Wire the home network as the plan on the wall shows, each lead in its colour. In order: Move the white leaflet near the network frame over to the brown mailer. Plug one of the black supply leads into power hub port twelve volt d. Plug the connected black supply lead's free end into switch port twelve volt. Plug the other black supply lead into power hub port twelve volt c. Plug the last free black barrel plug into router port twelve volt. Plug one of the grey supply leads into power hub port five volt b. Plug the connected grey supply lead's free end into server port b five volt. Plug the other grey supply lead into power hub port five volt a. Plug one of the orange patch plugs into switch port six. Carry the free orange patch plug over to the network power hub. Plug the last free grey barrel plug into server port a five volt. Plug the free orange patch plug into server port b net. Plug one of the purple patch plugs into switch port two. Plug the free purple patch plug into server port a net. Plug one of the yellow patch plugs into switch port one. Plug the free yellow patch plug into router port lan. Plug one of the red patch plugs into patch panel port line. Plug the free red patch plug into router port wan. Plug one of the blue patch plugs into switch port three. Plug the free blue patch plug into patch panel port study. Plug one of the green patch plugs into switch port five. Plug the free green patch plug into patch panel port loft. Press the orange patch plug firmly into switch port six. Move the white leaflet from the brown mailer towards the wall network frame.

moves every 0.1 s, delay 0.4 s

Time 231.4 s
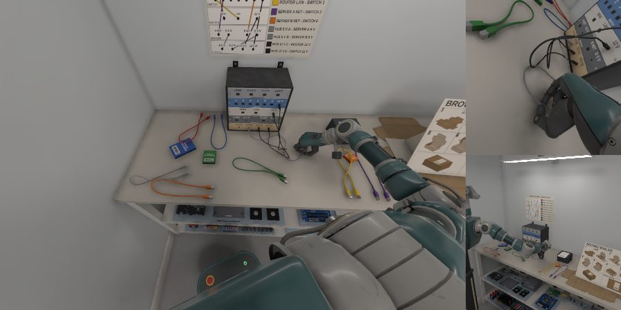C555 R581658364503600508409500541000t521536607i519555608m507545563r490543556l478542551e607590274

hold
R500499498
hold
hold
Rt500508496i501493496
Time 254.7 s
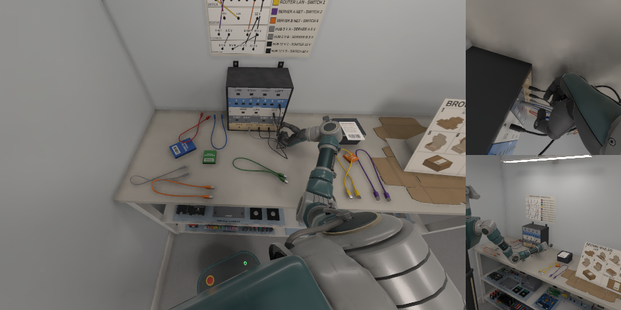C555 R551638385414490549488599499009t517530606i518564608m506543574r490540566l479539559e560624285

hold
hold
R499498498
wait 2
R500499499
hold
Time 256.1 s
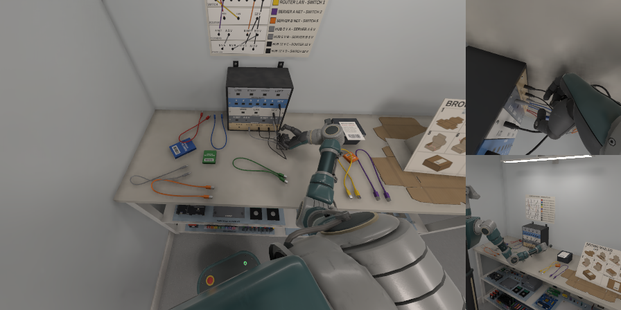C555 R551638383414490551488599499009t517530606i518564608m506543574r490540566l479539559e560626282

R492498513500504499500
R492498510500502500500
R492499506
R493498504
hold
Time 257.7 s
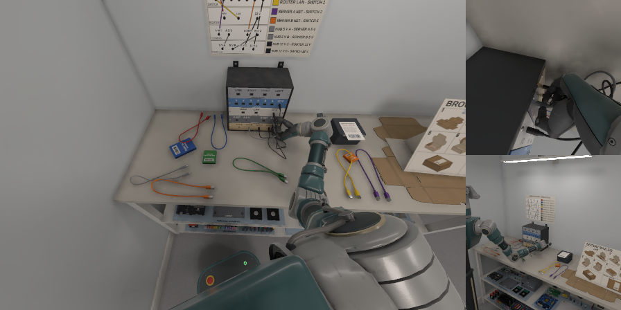C555 R546637394419490558488599500001t517535607i518558608m506543574r490540566l479539559e555623289

Rt504524483i506477482m500500497l501500497
R500498499498500500500m500500497r500500497
R500497500494500500500m500500497r500500497l501501497
R500496501492499502500t503523485i505477483m500500497r500500497
R501497501492499505500t504523484i506477482m500500497r500500497l500500498
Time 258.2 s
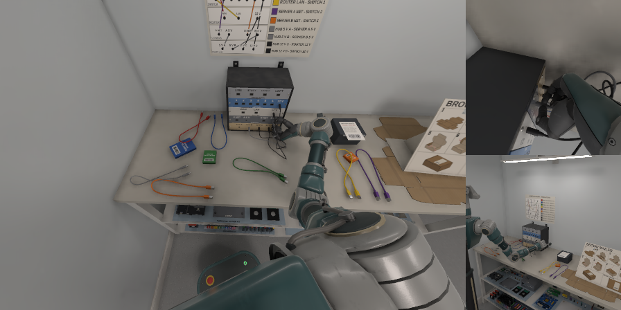C555 R546637394419491558488599500000t518536606i519555608m506543572r490540564l479539558e555623289

R501498502493498508500t504525482i506475480m500500497r500501497l500500498
R501498502494499509500m500500497l500500498
R501498503494499511500m500500497r500501498l500501498
R501499504495499514500
R500499504496499510500m500501498r500501498l500501499
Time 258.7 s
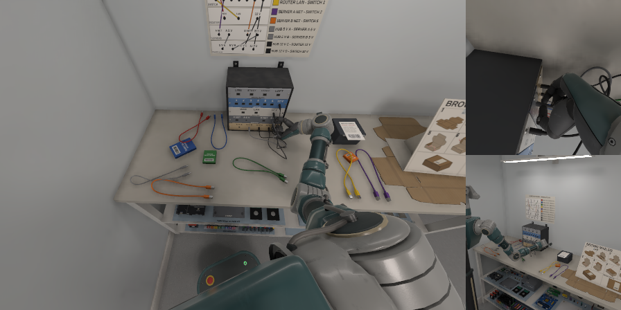C555 R546637395418493557484598489000t517537606i519555609m506543567r490540560l479539554e557621292

R500499504498499497500
R500498505499500486500
R501498507499500482500
R500498507499501482500
R500498508500501482500
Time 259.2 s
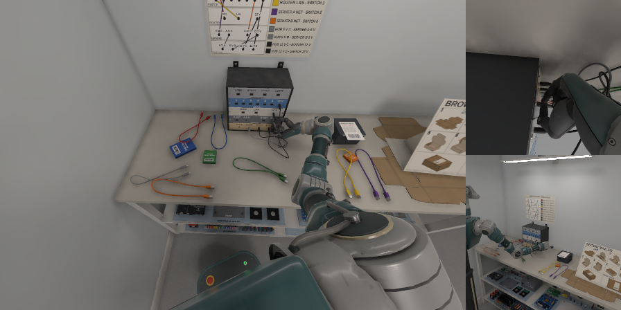C555 R546637396419484556467592479000t516538606i518556609m506544563r490542557l478541551e558618298

R500499508500500482500
R501498508500500482500
R501499508
R500499508501501502500t508523484i507473477m500501500r499501499l500501500
R500499508501500509500
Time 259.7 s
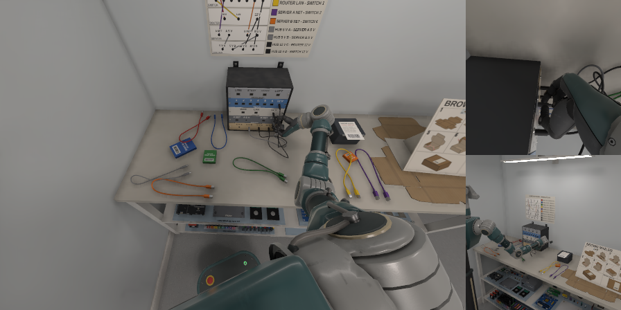C555 R546637397418510556496597478000t514539605i518556610m506544563r490542556l478541551e560618297

R500499508501500507500
hold
hold
R499500504506501505500
R498501501511501509500
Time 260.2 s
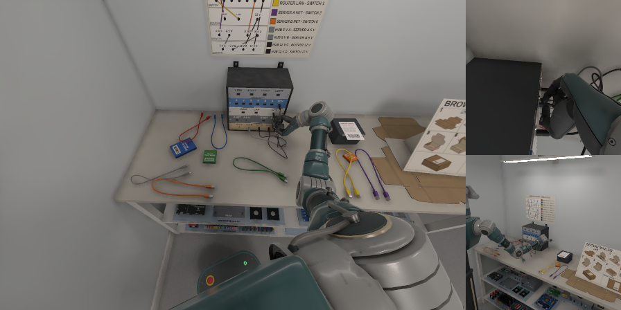C555 R547637398418514556501597477000t512539604i518557610m506545563r490543556l478542551e560617298

R497501499512501509500
R497500497509500506500t509522485i507473478
R497499497505500503500t507516490i505480484m500499502r500499502l500499501
Rt505503498i501495493m500498507r500498506l501499502
R498498498t504493501i500506497m500500508r501497506l501498507
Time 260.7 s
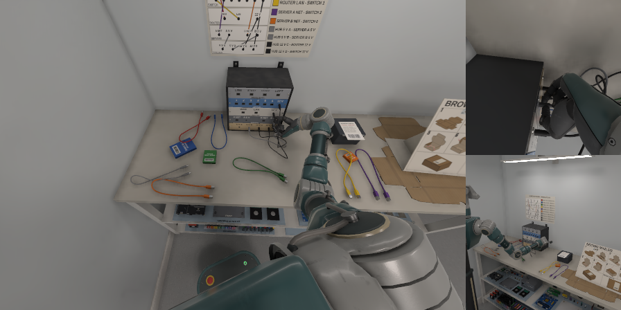C555 R546637397418502558492599486000t512539605i518557610m506545563r489543556l478542551e559619295

Rt503492501i499508498m500500508r500499507
Rt502491502i499508500m500500505
Rt500497501i499503501r500501503l500500502
Rr500500502
R500499497i500499500r500500501
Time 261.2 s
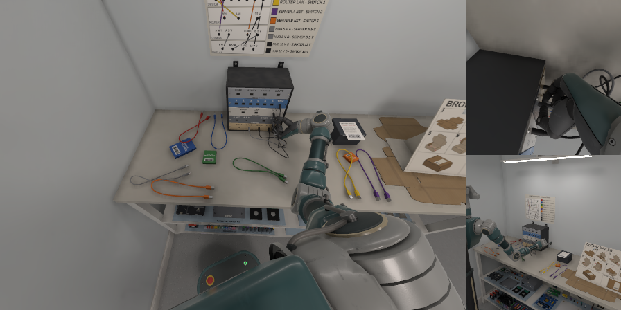C555 R546637395418495558488599492002t517535605i518559607m506544570r490540562l479540556e557621292

R505500492
R509500487
R510500481
R508499478
R505499475
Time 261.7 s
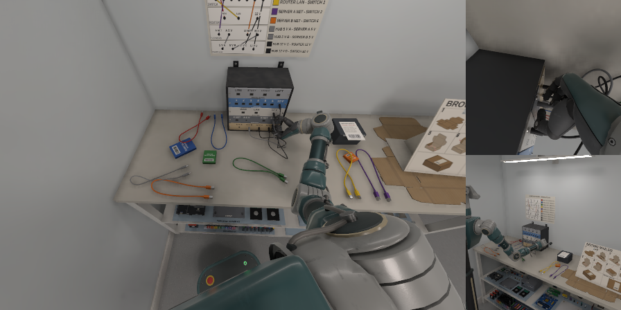C555 R546637395418495558488599492009t517530607i518564608m506544574r490540566l478540559e557622291

R504499476
R502500484
hold
R499499499
hold
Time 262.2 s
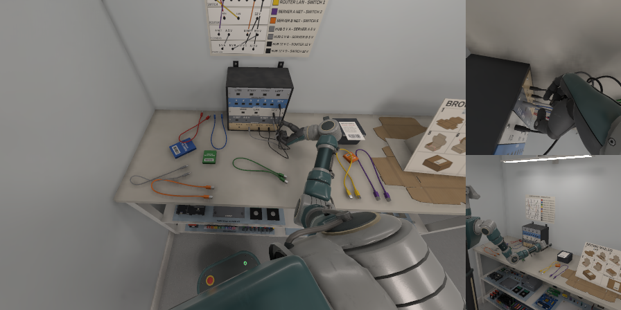C555 R550637385418495558488599492009t517530607i518564608m506544574r490540566l478540559e559625284

hold
R505499497
R514499496
R524498495
R530497493
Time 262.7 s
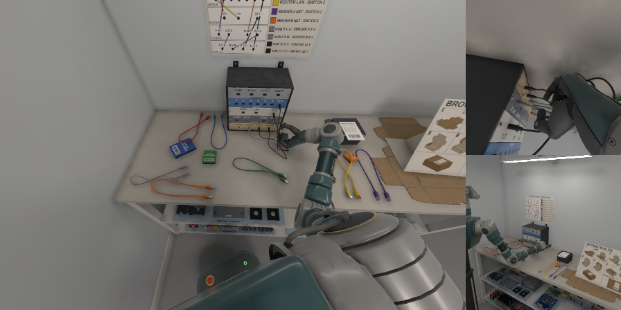C555 R551637383418495558488599492009t517530607i518564608m506544574r490540566l478540559e559626281

R530492489502499499500
R526485485504498498500
R516479484508495495500
R505477485511493493500
R497474485514491491500
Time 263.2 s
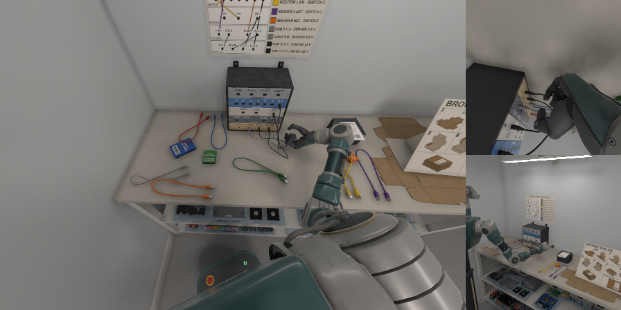C555 R561637381418495557488599492009t517530607i518564608m506544574r490540566l478540559e563625281

R494471483515490491500
R493469481515490490500
R493469481515491491500
R491470482515491491500e513498487
R489472482514490491500e519496484
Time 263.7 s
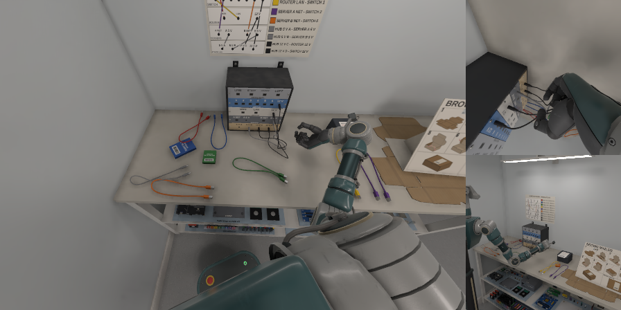C555 R565626373412495547499600509009t517530607i518564608m506544574r490540566l478540559e569624277

R487474483515490490500e515497487
R484477484515490491500e506500491
R481481486513490490500
R480484487511489489500
R479486488510489487500
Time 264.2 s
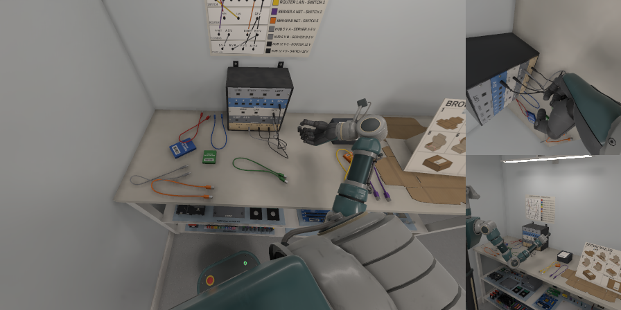C555 R561611363405501531512593535009t517530607i518564608m506544574r490540566l478540559e574624270

R478488489509489487500
R475491490508489486500
R473493491508488486500
R471494491509488486500
R469495492509488487500
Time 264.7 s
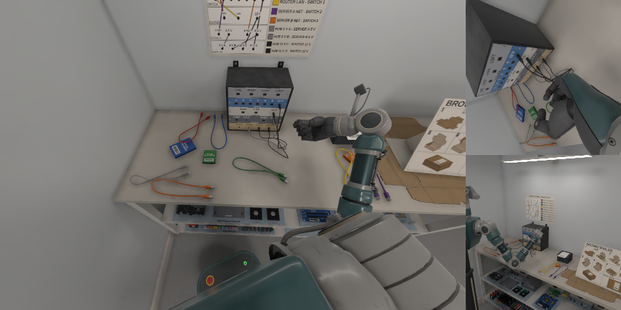C555 R551603356402516515521580556009t517530607i518564608m506544574r490540566l478540559e577623267

R468496492508489487500
R468497492508489487500
R468497491509489486500
R468497491509488486500
R471497492507490488500
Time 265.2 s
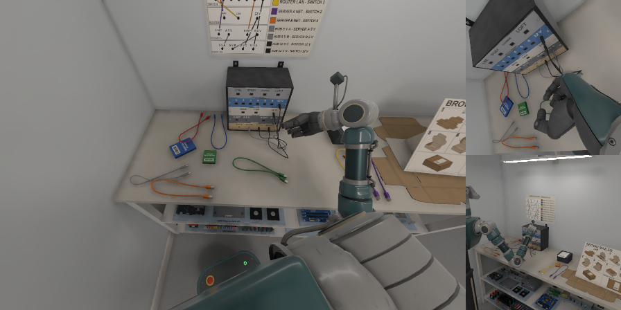C555 R537601352407538498525565572009t517530607i518564608m506544574r490540566l478540559e580621270

R477498494506492491500
R485499495504495494500
hold
hold
hold
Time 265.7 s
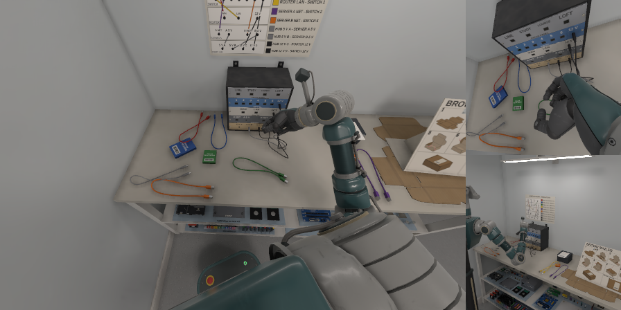C555 R522601348420559489524548584009t517530607i518564608m506544574r490540566l478540559e583617276

B502504500
B507516499
B514531497
B520545496
B524551496
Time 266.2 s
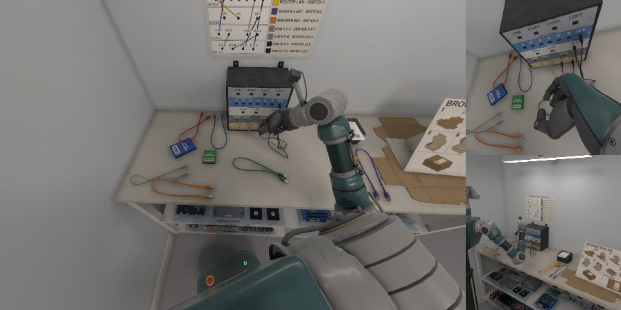C555 R520601347423562488522545587009t517530607i518564608m506544574r490540566l478540559e583616277

B523551497
B520543497
B513529497
B506513498
hold
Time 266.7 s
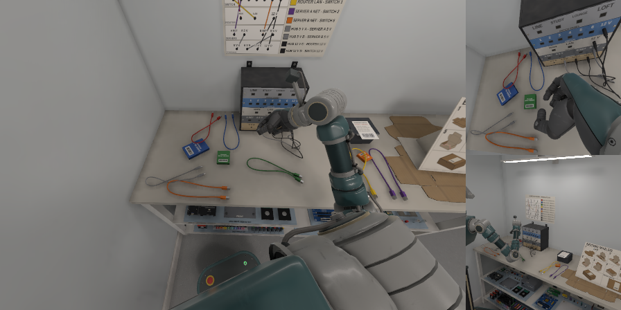C555 R519601347423562488523545587009t517530607i518564608m506544574r490540566l478540559e586616278

hold
hold
hold
hold
hold
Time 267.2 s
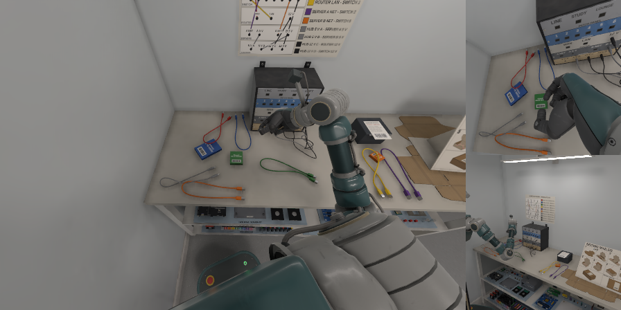C555 R521601347422562488523545586009t517530607i518564608m506544574r490540566l478540559e584616277

hold
hold
R494504499502497497500t500499500i500501500
R488509499505493493500
R482513499507489490500
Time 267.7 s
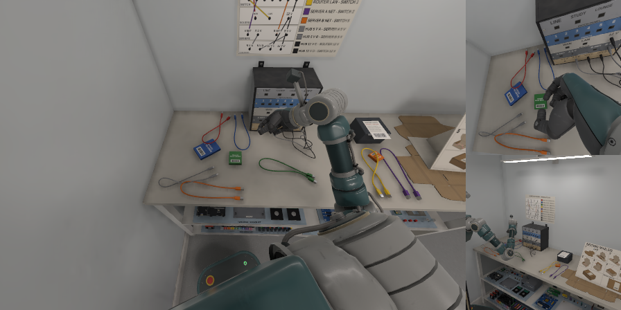C555 R520601347423562488522545586009t517530607i518564608m506544574r490540566l478540559e583616277

R479515498508488488500
R477517498508487488500
R476519498508487488500
R476518498508487488500
R477517498509487487500
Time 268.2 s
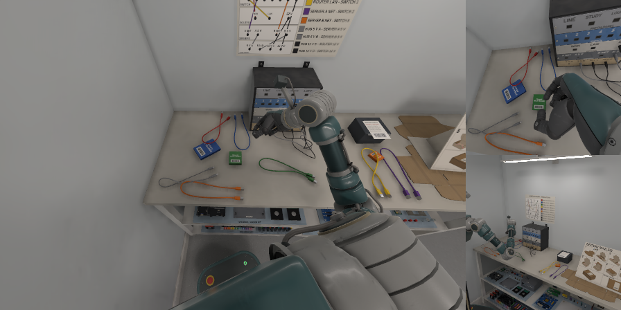C555 R515606347431570484517537591010t517529607i518565608m506544574r490540566l478540559e584615279

R478516498509487487500
R479517498508487488500
R479517498508487488500
R478517498509487488500
R478516497509487488500
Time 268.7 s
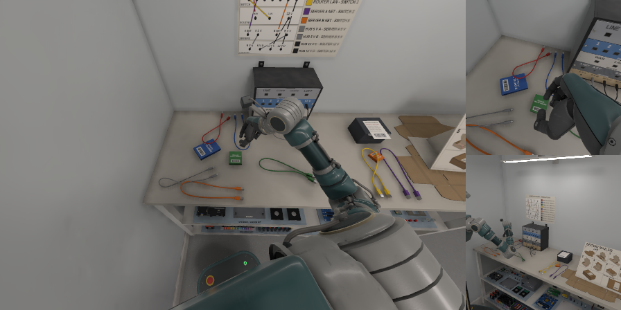C555 R504616346453586482501521598010t517529607i518565608m506544574r490540566l478540559e582613285

R478516497508487488500
R478518497508487487500
R476519497508487487500
R476520497508486488500
R477519497509487488500
